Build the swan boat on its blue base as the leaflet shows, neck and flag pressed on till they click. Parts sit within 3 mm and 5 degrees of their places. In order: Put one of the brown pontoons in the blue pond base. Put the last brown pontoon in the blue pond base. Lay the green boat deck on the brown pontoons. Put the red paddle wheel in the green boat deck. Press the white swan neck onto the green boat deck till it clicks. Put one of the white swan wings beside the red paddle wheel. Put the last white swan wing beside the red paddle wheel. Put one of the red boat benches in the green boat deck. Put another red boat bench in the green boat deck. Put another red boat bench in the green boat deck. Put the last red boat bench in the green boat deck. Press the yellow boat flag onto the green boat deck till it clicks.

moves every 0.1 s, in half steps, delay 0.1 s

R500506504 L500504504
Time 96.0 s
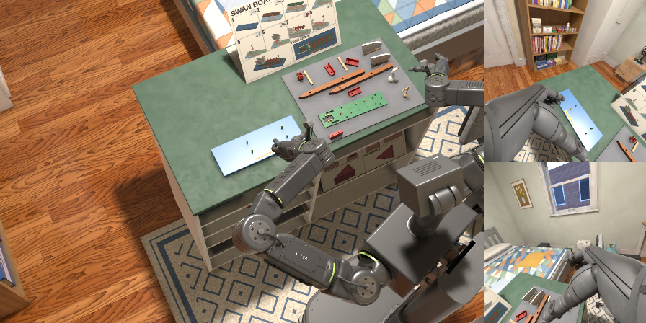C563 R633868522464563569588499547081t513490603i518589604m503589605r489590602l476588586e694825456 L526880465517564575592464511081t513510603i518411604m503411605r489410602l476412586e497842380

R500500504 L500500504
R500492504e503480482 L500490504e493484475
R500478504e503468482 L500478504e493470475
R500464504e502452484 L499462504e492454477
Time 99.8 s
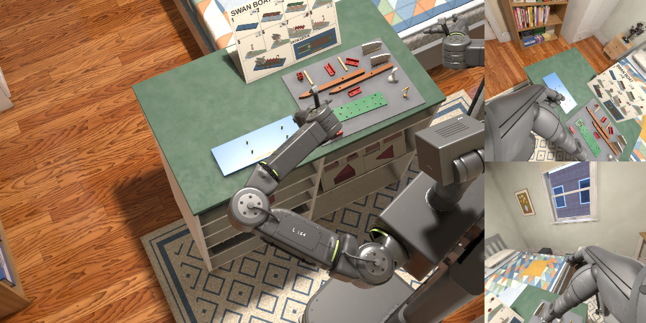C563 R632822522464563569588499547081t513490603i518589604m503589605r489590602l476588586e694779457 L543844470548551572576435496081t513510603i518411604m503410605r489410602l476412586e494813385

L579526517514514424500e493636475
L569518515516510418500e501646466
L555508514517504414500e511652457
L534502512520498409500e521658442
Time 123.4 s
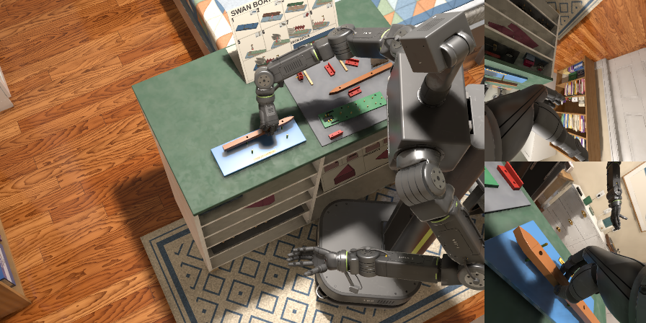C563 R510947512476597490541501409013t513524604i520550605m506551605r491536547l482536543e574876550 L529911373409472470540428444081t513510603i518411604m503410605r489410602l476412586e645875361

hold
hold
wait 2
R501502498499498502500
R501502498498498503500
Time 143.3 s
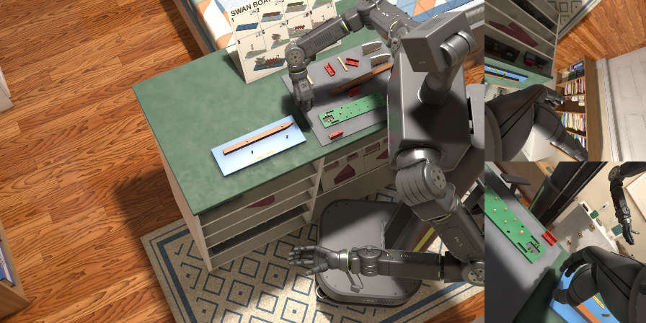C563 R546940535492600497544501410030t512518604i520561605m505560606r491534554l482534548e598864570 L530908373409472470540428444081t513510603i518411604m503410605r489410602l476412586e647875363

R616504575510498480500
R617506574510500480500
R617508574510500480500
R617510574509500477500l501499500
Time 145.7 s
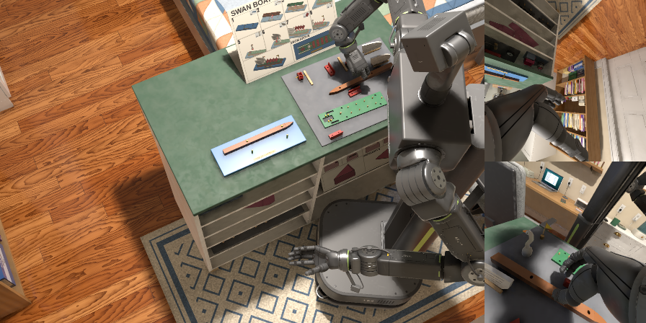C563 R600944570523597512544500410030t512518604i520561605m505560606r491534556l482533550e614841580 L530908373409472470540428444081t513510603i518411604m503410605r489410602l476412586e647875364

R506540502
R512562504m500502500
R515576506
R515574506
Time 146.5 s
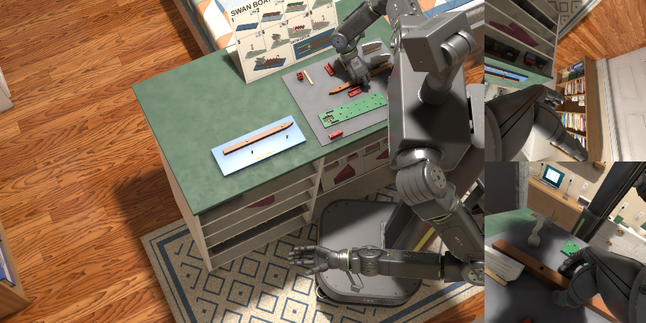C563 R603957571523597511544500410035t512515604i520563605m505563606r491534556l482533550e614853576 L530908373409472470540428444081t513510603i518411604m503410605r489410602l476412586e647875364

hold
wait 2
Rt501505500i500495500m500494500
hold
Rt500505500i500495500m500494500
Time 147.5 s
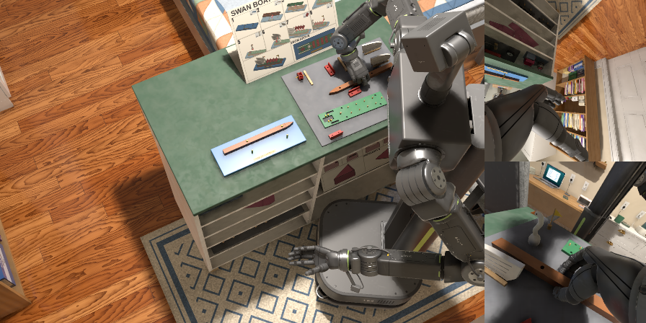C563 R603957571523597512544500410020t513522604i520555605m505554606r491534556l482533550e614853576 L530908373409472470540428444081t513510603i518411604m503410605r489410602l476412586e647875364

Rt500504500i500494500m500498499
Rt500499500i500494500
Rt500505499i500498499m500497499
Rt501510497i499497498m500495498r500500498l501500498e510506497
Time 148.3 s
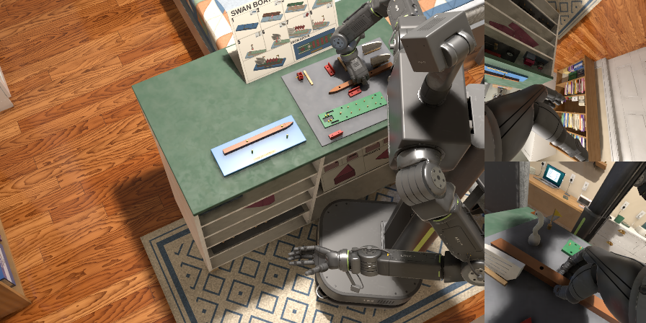C563 R603957571523597511544500410014t513524604i520550606m505550605r491534554l482533548e617854576 L530908373409472470540428444081t513510603i518411604m503410605r489410602l476412586e647875364

R500416497r500500498l500500498
R493396492500504500500
R482392484498516499500m500493497r500500498l500500498
R467408474498530499500
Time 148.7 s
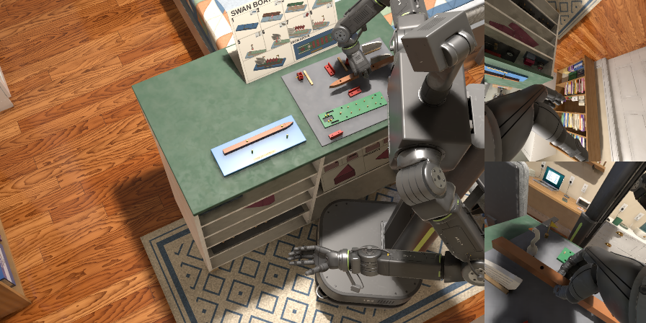C563 R603945571522597512544501410013t513524604i520550605m505550605r492534551l482533546e617841580 L530908373409472470541428444081t513510603i518411604m503410605r489410602l476412586e647875363

R456436465498542499500r500500498l500501498
R450458463498546499500
R451488462498550499500
R448500462498550499500r500501498l500501499
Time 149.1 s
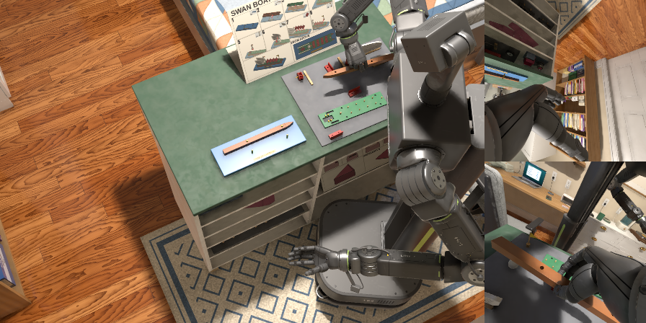C563 R597931566525597508526501404013t513524604i520550605m505550605r492534549l482534544e612827582 L530908373409472470540428444081t513510603i518411604m503410605r489410602l476412586e647875364

R448506462500550500500
R447508461499550502500
R448510459499550502500
R448510459499550502500
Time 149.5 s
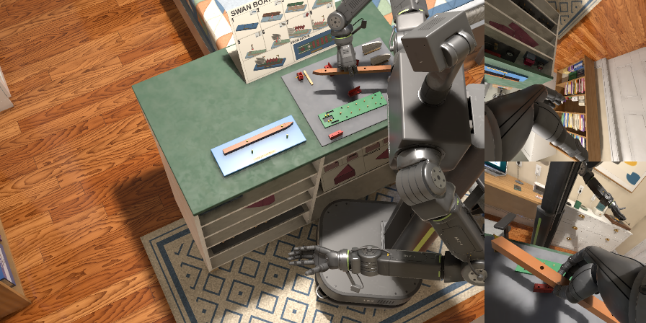C563 R588930560526597500499501400013t513524604i520550605m505550605r492535547l482535543e612827582 L530908373409472470540428444081t513510603i518411604m503410605r489410602l476412586e647875364

R450510461500550500500r500501500
R448510462500550500500
R448510462500550500500
R447510461499548502500
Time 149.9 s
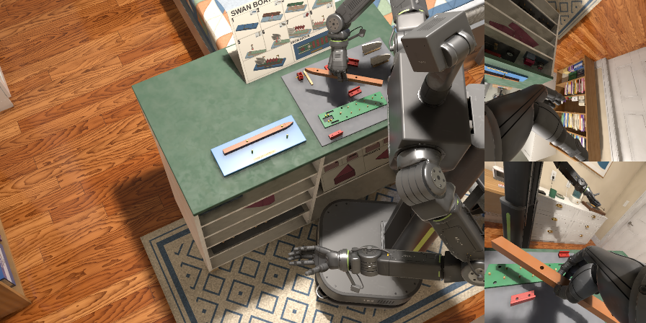C563 R580930554525596493471501404013t513524604i520550605m505550605r492535547l482535543e613828582 L530908373409472470540428444081t513510603i518411604m503410605r489410602l476412586e647875364

R447510461499548502500
R450508461499548502500
R450508461500550500500
R450510461502550501500
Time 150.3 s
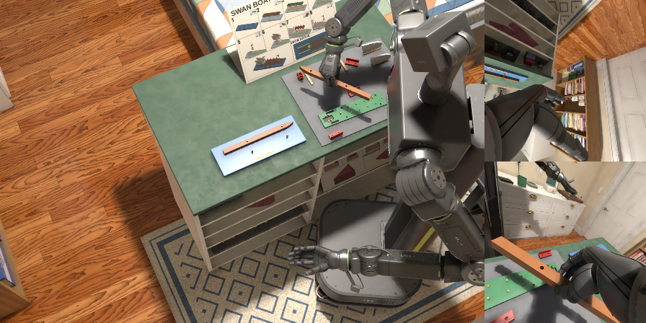C563 R571930547522596486446500416013t513524604i520550605m505550605r492536547l482535543e613829582 L530908373409472470540428444081t513510603i518411604m503410605r489410602l476412586e647875364

R450512461502550501500
R450512461502550501500
R451512459502550501500
R451512462500548500500
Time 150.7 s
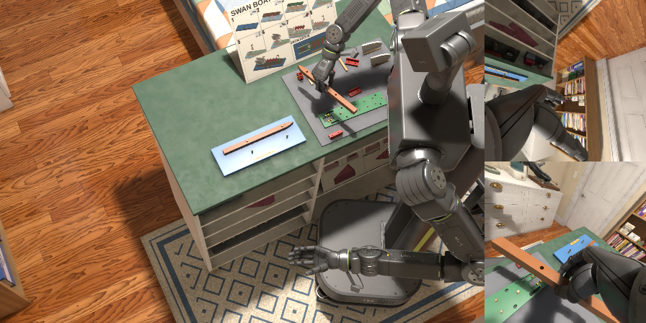C563 R563930541518597481425501434013t513524604i520550605m505550605r492536547l482535543e613831581 L530908373409472470540428444081t513510603i518411604m503410605r489410602l476412586e647875364

R456510465500542503500
R461510469499536502500
R466510468499534502500
R465510467499534502500
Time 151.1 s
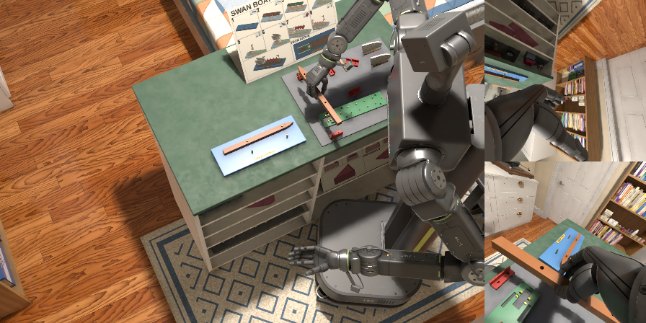C563 R556930536512597478411501455013t513524604i520550605m505550605r492536547l482535543e614835581 L530908373409472470540428444081t513510603i518411604m503410605r489410602l476412586e647875364

R460512466499536502500
R455512467500542503500
R452514467502546501500
R449514468502550501500
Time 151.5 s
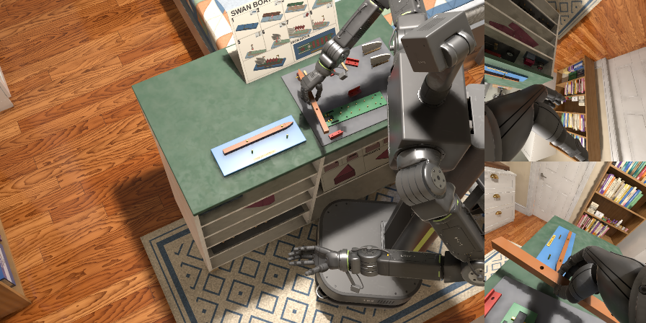C563 R549931530508596475404501472013t513524604i520550605m505550605r492536547l482535543e616843579 L530908373409472470540428444081t513510603i518411604m503410605r489410602l476412586e647875364

R448516467502552501500
R450516463502552501500
R448516462502552501500
R450516461502550501500
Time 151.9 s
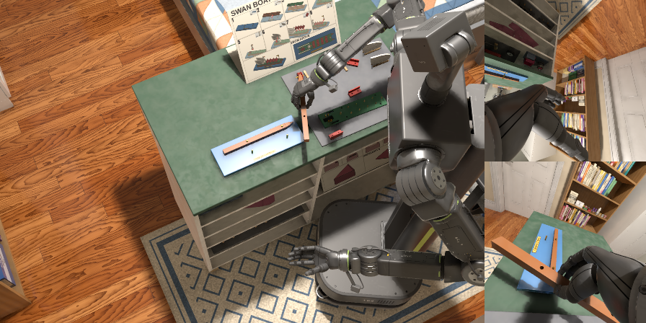C563 R541932524500596474400500500013t513524604i520550605m505550605r492536547l482535543e623861572 L530908373409472470540428444081t513510603i518411604m503410605r489410602l476412586e647875364

R450516461502550501500
R451516459500550500500
R451516459500550500500
R449516458500548500500
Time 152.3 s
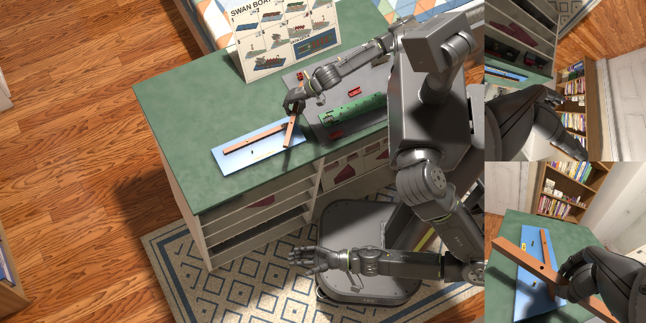C563 R532932518493597475404500528013t513524604i520550605m505550605r492536547l482535543e624880557 L530908373409472470540428444081t513510603i518411604m503410605r489410602l476412586e647875364

R450518456500548500500
R450518456500548500500e455566395
R450516456502550501500e451556395
R449516458503550500500
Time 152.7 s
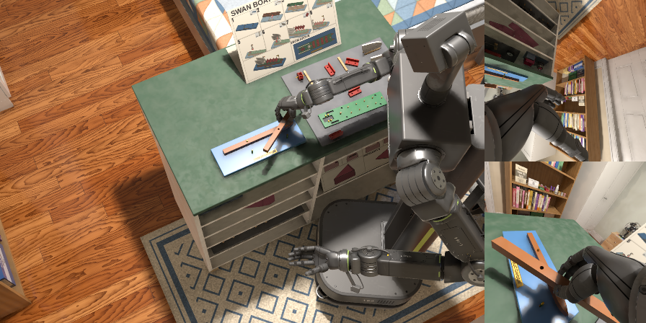C563 R524934511486596477416500554013t513524604i520550605m505550605r492536547l482535543e620893540 L530908373409472470540428444081t513510603i518411604m503410605r489410602l476412586e647875364

R449516458503548500500e444540384
R449520458500548500500e443532381
R450524456500548500500e444524377
R452538457500548500500e441514385
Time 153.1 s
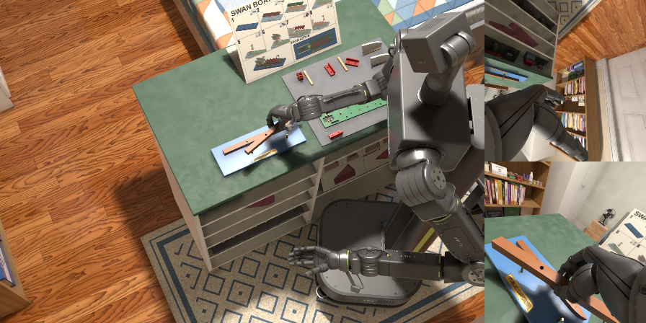C563 R515935505480597483434500575013t513524604i520550605m505550605r492536547l482535543e611900522 L530908373409472470540428444081t513510603i518411604m503410605r489410602l476412586e647875364

R454556459500546500500
R465568470500534500500
R480570480
R493556492
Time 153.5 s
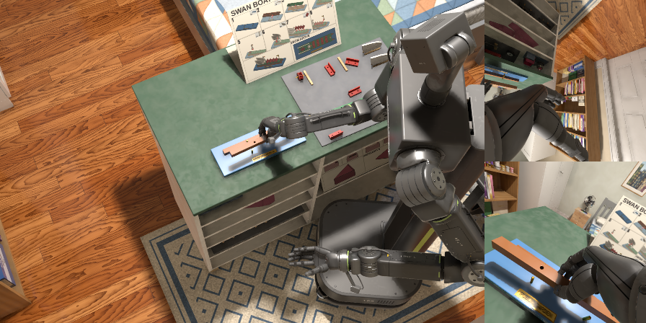C563 R507941499477597488455500589013t513524604i520550605m505550605r492536547l482535543e601902505 L530908373409472470540428444081t513510603i518411604m503410605r489410602l476412586e647875364

R501536498500502500500
hold
hold
hold
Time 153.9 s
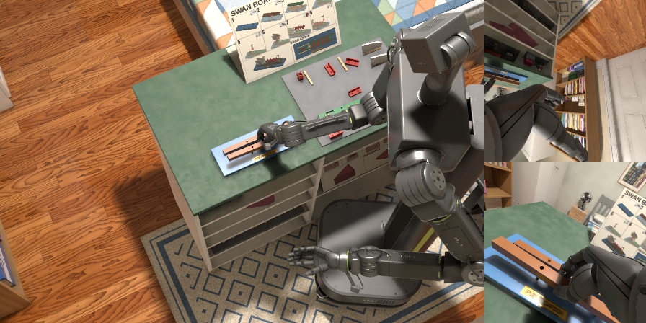C563 R506947498476597489458500591013t513524604i520550605m505550605r492536547l482535543e600901503 L530908373409472470540428444081t513510603i518411604m503410605r489410602l476412586e647875364

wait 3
R502510504
hold
R502510504
hold
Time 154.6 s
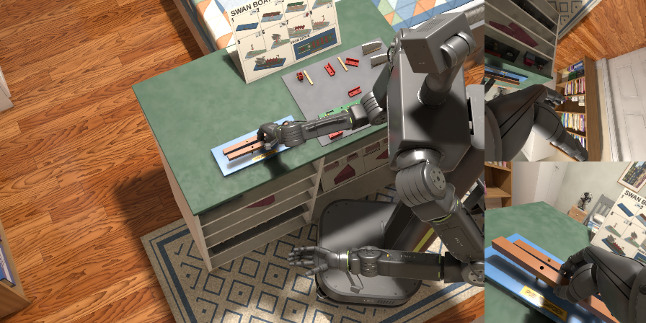C563 R506947498476597489458500591013t513524604i520550605m505550605r492536547l482535543e600901503 L530908373409472470540428444081t513510603i518411604m503410605r489410602l476412586e647875364

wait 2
R500512503501498498500
R499514504t501512497m500492496r500501499
R498514506501496498500
R498514506500498497500
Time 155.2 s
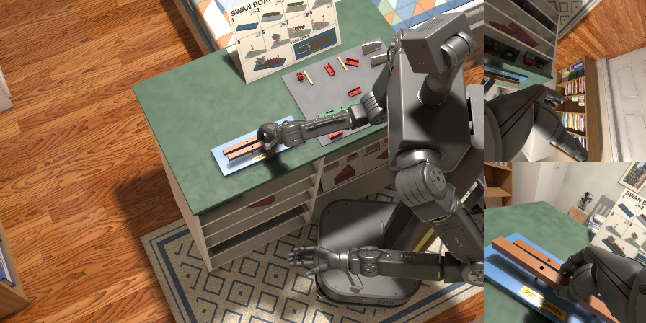C563 R506947498477597490457500590013t513524605i520550605m506550605r492536547l482535543e600901503 L530908373409472470540428444081t513510603i518411604m503410605r489410602l476412586e647875364

R499516504500498497500
R500518503
R502520501
R502520501
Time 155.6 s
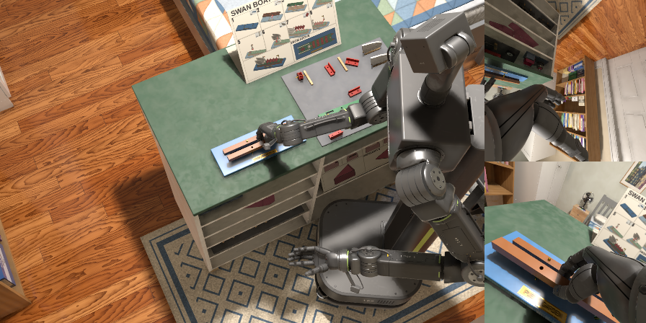C563 R506948499479597489456500590013t513523605i520550605m506549605r492536547l482535543e599901504 L530908373409472470540428444081t513510603i518411604m503410605r489410602l476412586e647875364

hold
hold
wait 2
R502514501
R500518500497498500500
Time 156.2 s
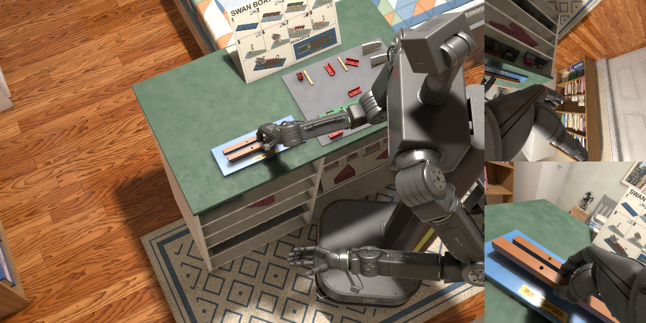C563 R506949499479597489456500590013t513523605i520550605m506549605r492536547l482535543e599901503 L530908373409472470540428444081t513510603i518411604m503410605r489410602l476412586e647875364

R499522502
R500522503
R500524503497500500500
R502524501
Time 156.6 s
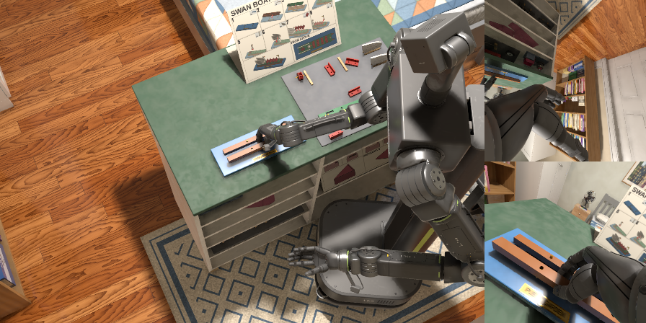C563 R506951499479597488456501590013t513523605i520550605m506549605r492536547l482535543e599901504 L530908373409472470540428444081t513510603i518411604m503410605r489410602l476412586e647875364

R502524501t501513496i499496499m499493497
R502524501
R502524501
R502524501
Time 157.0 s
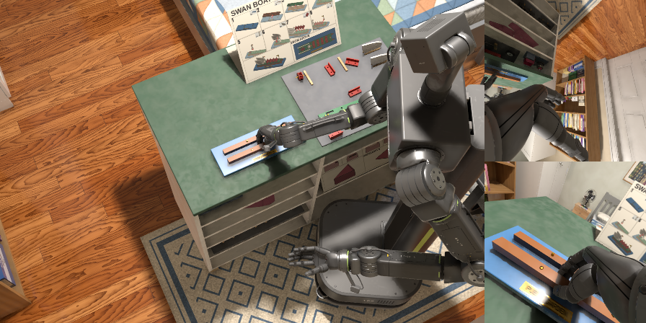C563 R506953499479597487456502590013t513523604i520550606m506549605r492536547l482535543e599901504 L530908373409472470540428444081t513510603i518411604m503410605r489410602l476412586e647875364

R502520501
hold
hold
Rt501512497m499494497
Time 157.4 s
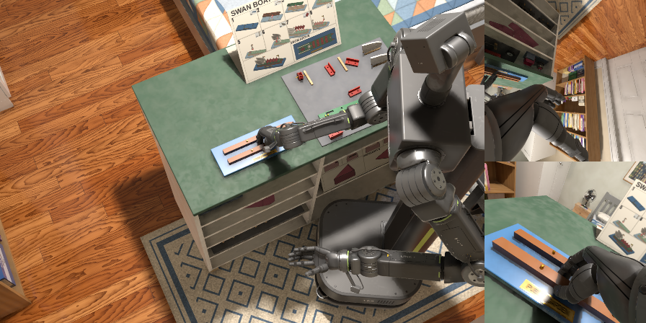C563 R506955499478597487456502590013t513524604i520550606m506549605r492536547l482535543e598901503 L530908373409472470540428444081t513510603i518411604m503410605r489410602l476412586e647875364

Rt500505499i500498499m500497499
R500512503t500499500i500501500m500501500
R503506502t500499500
R508488506500498500500t500499500i500502500m500502500
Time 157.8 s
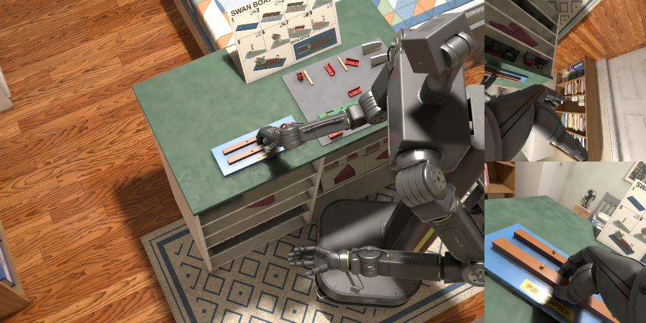C563 R506955499478597487456502590015t513522605i520550605m506549605r492536547l482535543e598901503 L530908373409472470540428444081t513510603i518411604m503410605r489410602l476412586e647875364

R517470510500494500500t500498500i500503500m500503500
R530460517501482498500t500497500i500504500m500504500
R542464524501468498500t500495500i500509500m500509500r500499504l501498502e552502561
R551476525502456497500t500497500r500499503l501498503
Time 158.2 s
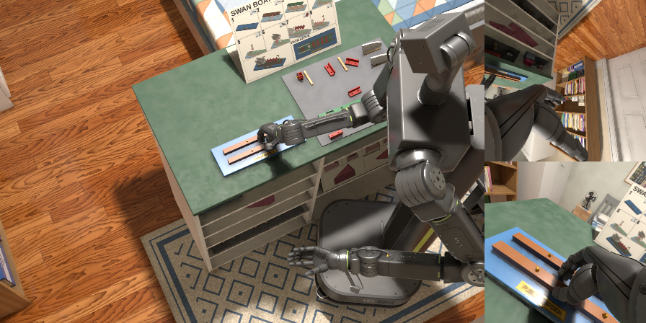C563 R508950500479597487453502588020t513520605i520554605m506553605r492536547l482535543e602902505 L530908373409472470540428444081t513510603i518411604m503410605r489410602l476412586e647875364

R551486525502450497500t500499500i500505500r500498505l500499504
R551494522502448497500r500500503
R549500524502448497500r499501503l500500502
R549502524502448497500r500500502
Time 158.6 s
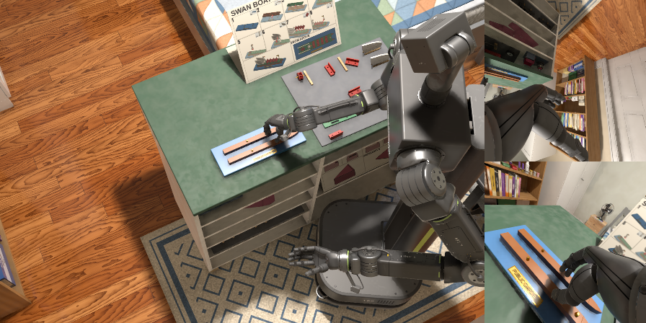C563 R516945504484597484432501573030t513517605i520561605m506560605r492535552l482533547e611901518 L530908373409472470540428444081t513510603i518411604m503410605r489410602l476412586e647875364

R548504523502450497500r500500502l500500501
R548504523502450497500l500500501
R548506523504450498500r500499501l500500501e531454597
R548504523503450500500l500500501
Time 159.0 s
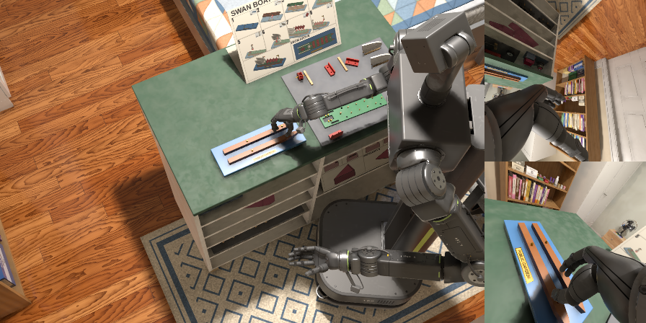C563 R524944507491598482414501551030t513518605i520561605m506560605r492535554l482533548e618897532 L530908373409472470540428444081t513510603i518411604m503410605r489410602l476412586e647875364

R548506523503450500500r500499501
R548506523501450498500l501500501
R549506521504448498500
R548506523504450498500
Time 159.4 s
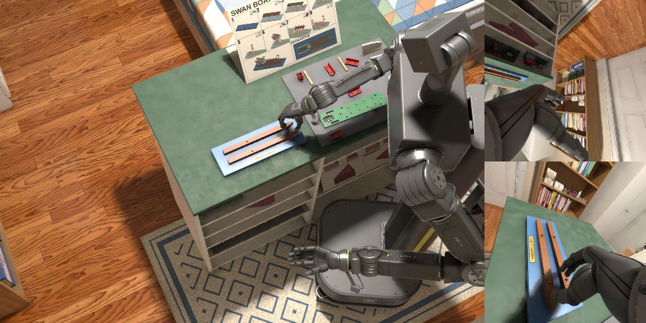C563 R532943511496598483403501525030t513518605i520561605m506560605r492534555l482533549e622888548 L530908373409472470540428444081t513510603i518411604m503410605r489410602l476412586e647875364

R548504523503450500500
R548504523503450500500
R549506521503450500500
R548506523503450500500
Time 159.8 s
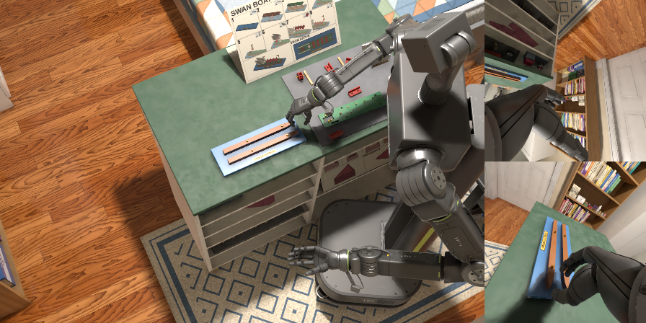C563 R540942515501599485400501496030t513518605i520561605m506560605r492534555l482533550e623876561 L530908373409472470540428444081t513510603i518411604m503410605r489410602l476412586e647875364

R548506523503450500500
R546506521503448500500
R547508520504448501500
R549510521503450502500
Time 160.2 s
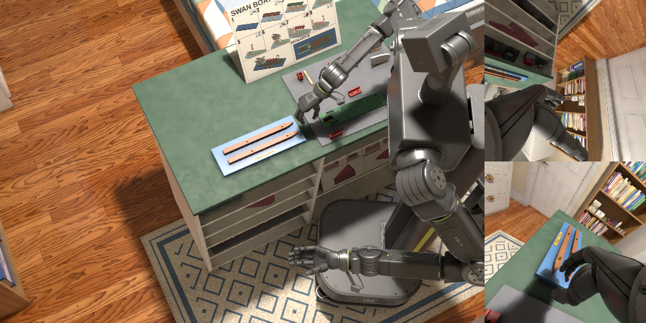C563 R548941518505599488405501468030t513518605i520561605m506560605r492534555l482533550e620863571 L530908373409472470540428444081t513510603i518411604m503410605r489410602l476412586e647875364

R549510521503450502500
R549510521502450501500
R549510521502450501500
R548510523503450502500
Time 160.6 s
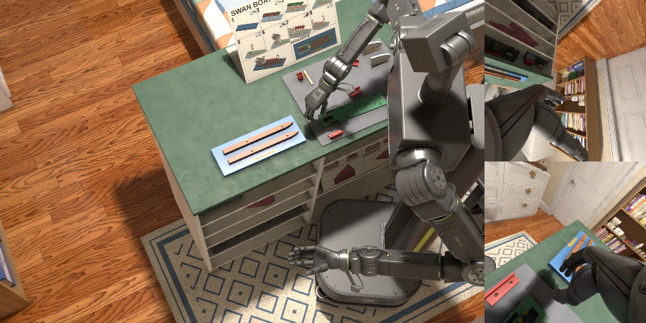C563 R556941522507599492418501442030t513518605i520561605m506560605r492534555l482533550e615852577 L530908373409472470540428444081t513510603i518411604m503410605r489410602l476412586e647875364

R548510523503450502500
R548512523503450502500
R549512521500450503500
R550510519500450503500
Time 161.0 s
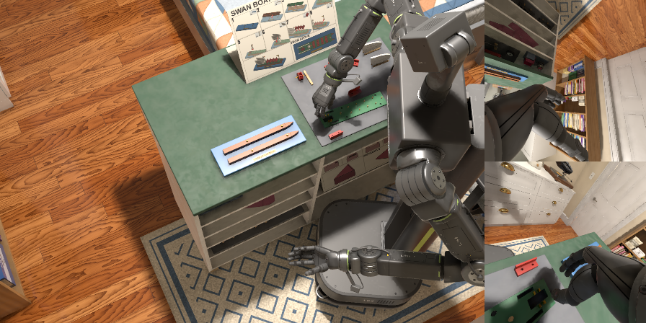C563 R564941526507600496438501422030t513518605i520561605m506560605r492534555l482533550e611844579 L530908373409472470540428444081t513510603i518411604m503410605r489410602l476412586e647875364

R549510518499448504500
R549510518499448504500
R547512520500448503500
R549512518500450503500
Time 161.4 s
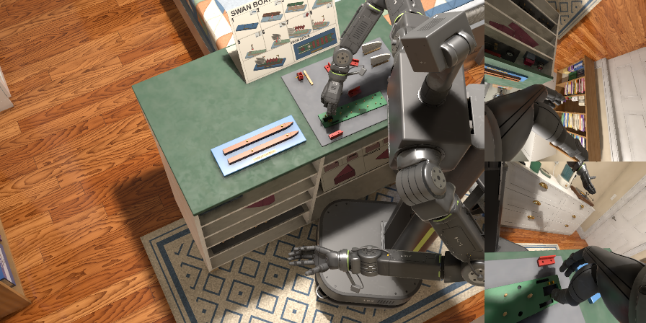C563 R572941529506600498462500407030t513518605i520561605m506560605r492534555l482533550e612841580 L530908373409472470540428444081t513510603i518411604m503410605r489410602l476412586e647875364

R549512521502450504500
R549512521501450506500
R549512521499448504500
R550512519500448503500
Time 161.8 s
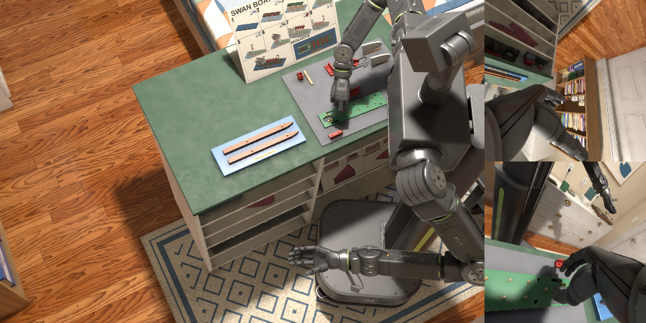C563 R580942533503600500490500401030t513518605i520561605m506560605r492534555l482533550e613839580 L530908373409472470540428444081t513510603i518411604m503410605r489410602l476412586e647875364

R549512521500450503500
R549514521500450503500
R547518520499452502500
R538524516499460502500
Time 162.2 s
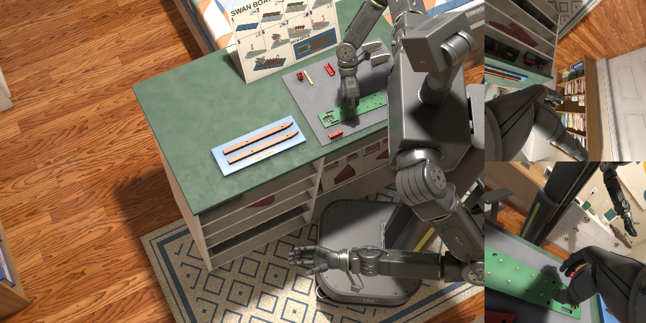C563 R588942536501600501519500402030t513518605i520561605m506560605r492534555l482533550e613838581 L530908373409472470540428444081t513510603i518411604m503410605r489410602l476412586e647875364

R527530510499472502500
R515526506
hold
hold
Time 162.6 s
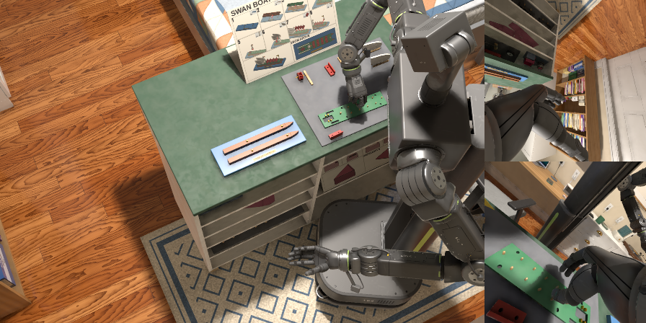C563 R593944539500600500537500407030t513518605i520561605m506560605r492534555l482533550e613839580 L530908373409472470540428444081t513510603i518411604m503410605r489410602l476412586e647875364

hold
R500510497
hold
R500514497t500495500i500505500m500506500
R500520497t500489500i500511500m500511500
R500530497t500485500i500515500m499516500
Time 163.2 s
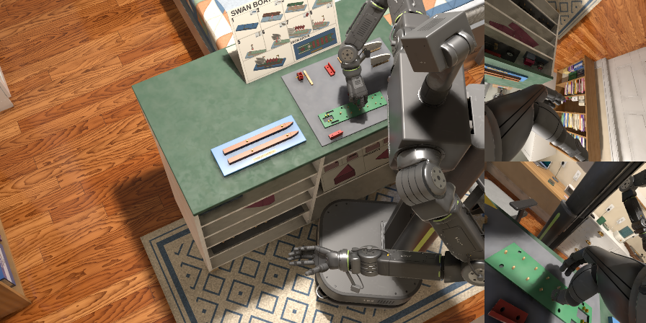C563 R593945539500600500537500407036t513515605i520564606m506564605r492534555l482533550e613840580 L530908373409472470540428444081t513510603i518411604m503410605r489410602l476412586e647875364

R500540497t500483500i500517500m499517500
R501548498t500487500i500512500m500513500
R501552498
R500552500
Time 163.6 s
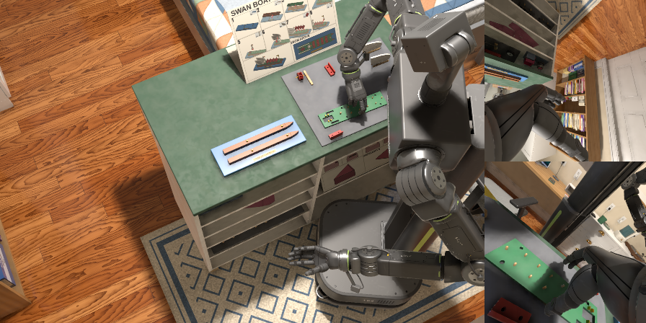C563 R593950539500600500537500407074t513496605i520583606m505583605r492534555l482533550e613844579 L530908373409472470540428444081t513510603i518411604m503410605r489410602l476412586e647875364

R500552500503500500500
R500548497
R500540497
R501530498
